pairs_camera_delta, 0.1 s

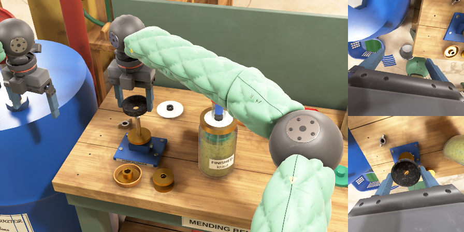R -102 -31 1134, 3 77 64, 97 14 -22, 70. L -362 -20 1123, 3 77 63, 93 21 -30, 110. Camera 1687, -3 -77 -64

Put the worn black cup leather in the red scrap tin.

R: position x=+30 y=-16 z=+8 rotation rx=+0.1 ry=-0.1 rz=+0.1 grip=-3 | L: position x=+0 y=+0 z=-1 rotation rx=+0.1 ry=+0.0 rz=+0.0
